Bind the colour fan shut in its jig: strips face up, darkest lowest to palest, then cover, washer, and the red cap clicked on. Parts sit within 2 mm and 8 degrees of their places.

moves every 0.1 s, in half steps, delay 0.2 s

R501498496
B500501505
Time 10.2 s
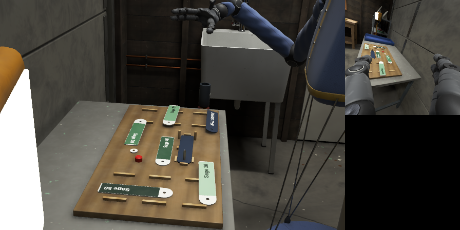C522 R523569682446507416418474551153t500408677i515590678m485590678e665619758

B500504517
R501496496 B500508532
B499512547
B499515558
B499516566
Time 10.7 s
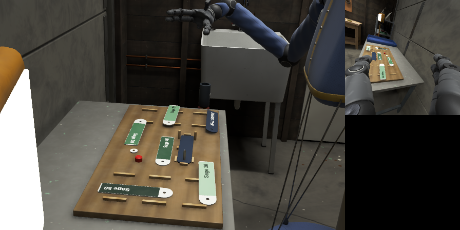C522 R515569666454507412414474543153t500408677i515590678m485590678e649619753

B499517570
B499517569
B499516564
B500514554
B500510541
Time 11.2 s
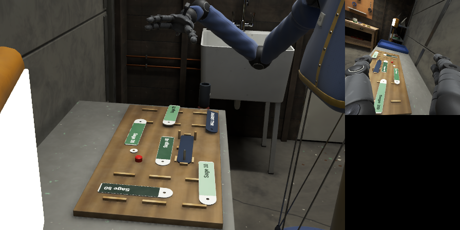C522 R500569621475507404406474523153t500408677i515590678m485590678e615619740

B500506525
hold
hold
hold
R501498496
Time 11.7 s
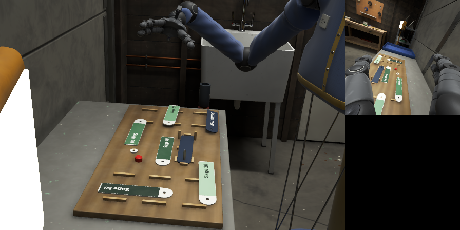C522 R497569600485507401404474513153t500408677i515590678m485590678e596619727

hold
hold
hold
hold
hold
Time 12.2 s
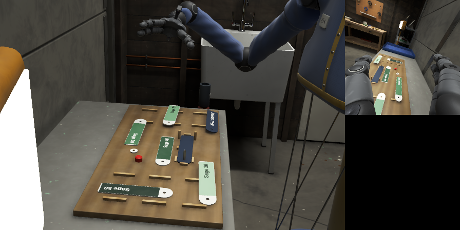C522 R497569601485507401404474513153t500408677i515590678m485590678e595619727

hold
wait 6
R503502490518498511500t500501500i500499500m500499500
R501508482535498524500t500510500i500490500m500490500
R498510477543494532500t500512500i500488500m500488500
R499514473544490535500t500510499i500489499m500489499e425434511
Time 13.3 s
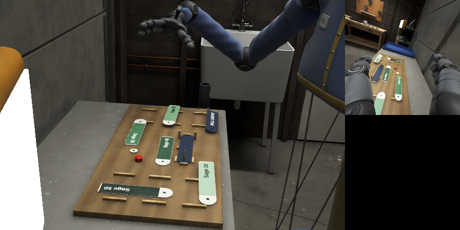C522 R497570600485511402405470511153t500408677i515590678m485590678e593616729

R499512473544488535500t500508499i500490499m500490499e420444497
R500514469543488534500t500507500i500489500m500489500
R499516465541482540500t500506500i500488500m500488500
R497518458540476544500t500506500i500488500m500488500
R495520449537472547500t500507500i500488500m500488500
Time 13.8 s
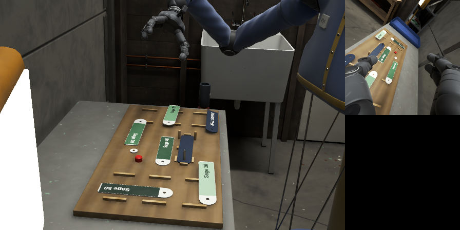C522 R496575593484543411419443487124t500425677i515571678m485571678e573599731

R494526438535464553500t500508500i500488500m500488500
R493530428532456558500t500509500i500488500m500488500
R490530423527452559500t500509500i500488496m500488496e438456469
R490530423522450558500t500509500i500488491m500488491e451422499
R490528423517448559500t500510500i500487484m500487484e457426499
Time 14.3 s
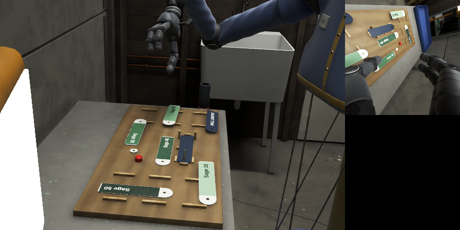C522 R493583579483563424463424446094t500436677i515552678m485552678e551591719

R488530420515446560500t500510500i500490486m500490486e458470472
R488530416515446560500t500511494i500496493m500496493
R488532414515446558500t500512488i500498497m500498497
R489532412516446556500t500512484
R489530412518444555500t500510493i500498499m500498499
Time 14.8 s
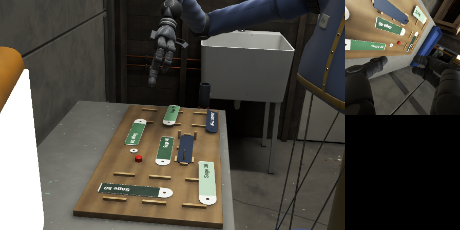C522 R489592558483567428535435432060t500452675i515534661m485534661e537579711

R491530412523442554500t500508502i500494498m500494498
R489528412527442553500t500498503i500501500m500501500
R489530412530440550500t500499495
R489530412533438546500t500498494i500503501m500503501
R489530412539434541500t500501495
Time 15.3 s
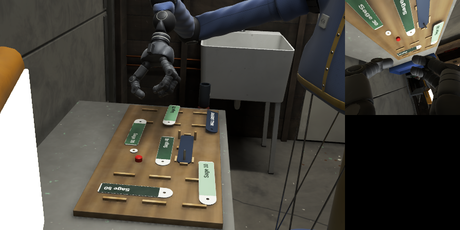C522 R485601535486573433588479458042t500466666i515530659m485530659e522579687

R489530412541432538500
R489530412543432534500
R490530414542432528500
R491528417541432524500e466402342
R491528419538432519500e476384342
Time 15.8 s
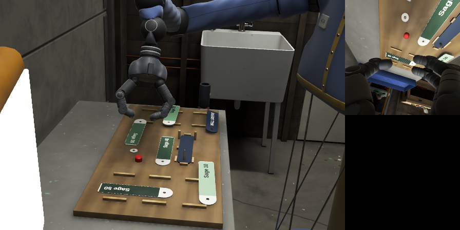C522 R481611512491589455596519519046t500465659i515533660m485533660e505563651

R489526425536436514500e490386344
R490526429531438508500e504390348
R492524431528440505500e517388351
R491524433522444504500e531394355
R491522433518446503500e543410356
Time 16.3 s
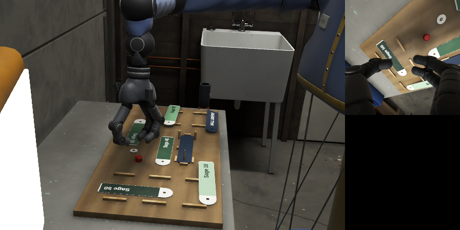C522 R478620491498599484562514577046t500465659i515533660m485533660e500535610

R491518442514452502500e546436376
R495516451508460502500e542462399
R496510468504472501500e530480436
R499506481502484501500
R501502490500492500500
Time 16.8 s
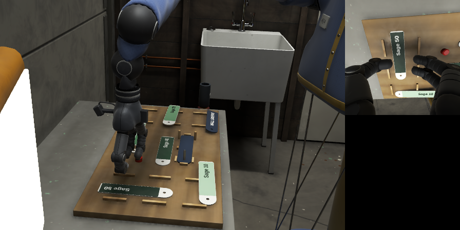C522 R475627475500600500516500599046t500465659i515533660m485533660e512512572

hold
hold
hold
hold
hold
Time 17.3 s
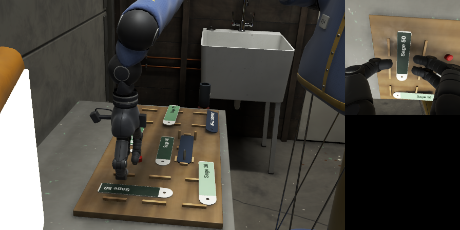C522 R475628473500600500511500599046t500465659i515533660m485533660e513512570

hold
hold
R504496501
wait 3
R508500500
R514502502
R518508501
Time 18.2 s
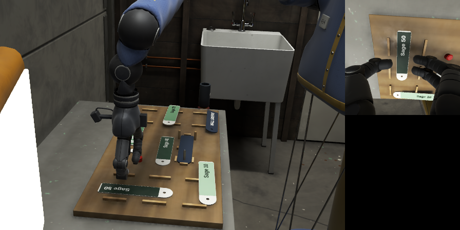C522 R475628473500600500511500599046t500465659i515533660m485533660e513512570

R522514502500498500500
R522524502
R516532500
R513540499
R508544500
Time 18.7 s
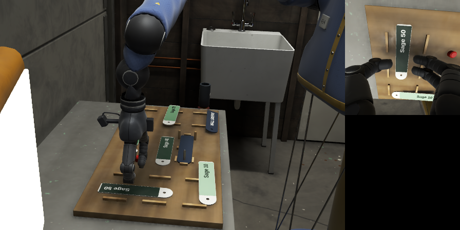C522 R479632473500600500510500599046t500465659i515533660m485533660e512514572

R504538501
R504532501
R504522499
R502512499
R500504500
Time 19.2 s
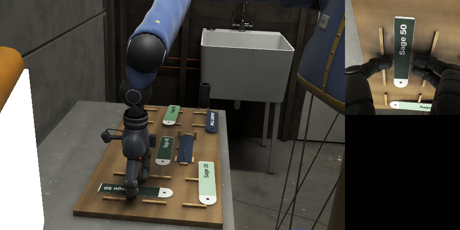C522 R481643473500600501510499599046t500465659i515533660m485533660e512521571

hold
Rt500506500i500496500m500496500
Ri500489500m500489500
Rt500506500
Ri500495500m500495500
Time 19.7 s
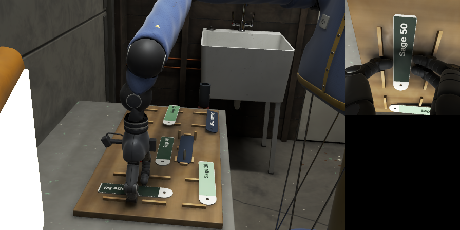C522 R481645473500600500510500599041t500468658i515531660m485531660e512522570

Rt500502499i500500499m500500499
Rt500504497i500499498m500499498
Ri500498498m500498498
Rt500506498i500496499m500496499
Ri500495499m500495499
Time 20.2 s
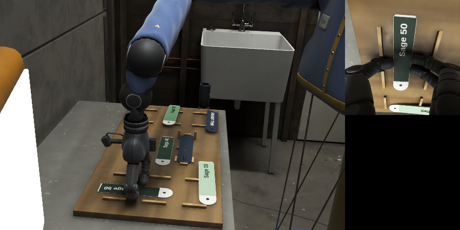C522 R481645473500600500510500599036t500469658i515528660m485528660e512522570

hold
Rt500507497i500494498m500494498
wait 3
R502498501
R502490501
R502476501
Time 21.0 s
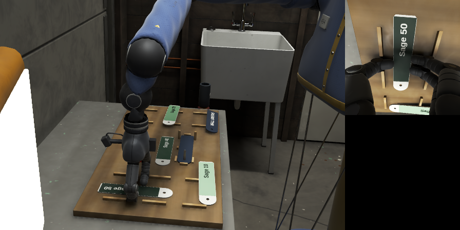C522 R481645473500600500510500599036t500469659i515528660m485528660e512522570

R502452499
R505436503499502502500
R510444523499514502500e490464528
R514462547500532500500e486460546
R523482583501556498500e471478585
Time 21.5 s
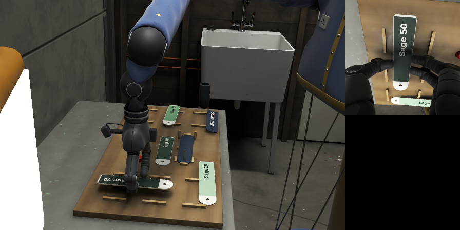C522 R481636473500600500511500599036t500469659i515528660m485528660e511516572

R533494615501576498500
R537498630500584500500
R539500631500586500500
R539498624501584498500
R538500618501582498500e487500610
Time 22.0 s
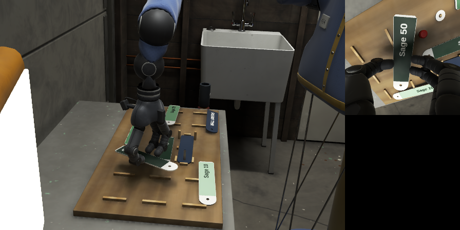C522 R488631497499600500561501579036t500469659i515528660m485528660e503513599

R534500611502576499500e499452589
R531500601502570499500e507424572
R526502586502558499500e508448564
R521502568501546498500e503486557
R516504548501534496500
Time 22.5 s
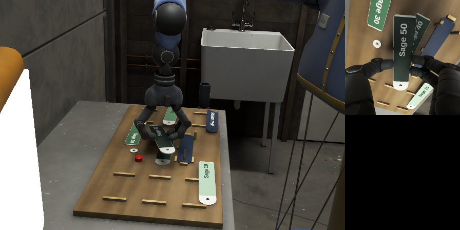C522 R497632528499600499598501519036t500469659i515528660m485528660e500506628

R510502532501524498500
R506500516502512499500
R505498505502504499500
hold
R502498501
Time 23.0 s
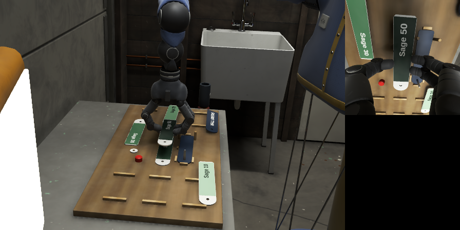C522 R501633540500600500599500490036t500469659i515528660m485528660e501505639

R502498501
hold
hold
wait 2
R503498497499502502500
hold
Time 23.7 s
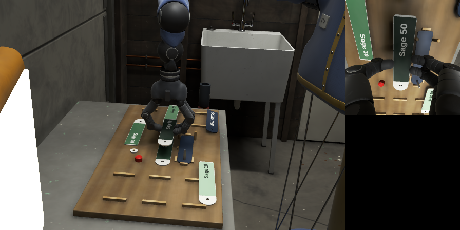C522 R501633540500600500599500489036t500469659i515528660m485528660e501505639

R501496496500500500500
R501496498
hold
hold
R502498499
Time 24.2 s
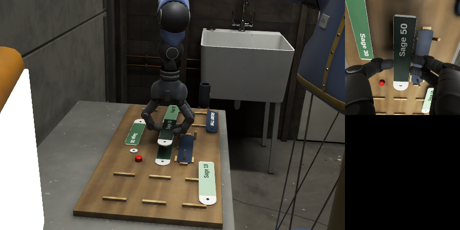C522 R501632540500600500599500489036t500469659i515528660m485528660e501505639

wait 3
R505498497
R516498494
R528498489
R542500482500498500500
R552502477
R549502478
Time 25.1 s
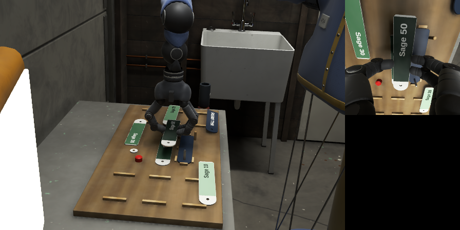C522 R504633539500600500599500489036t500469659i515528660m485528660e501505638

R542500482500498500500
R528500487
R519502491
R510502494
R505502495
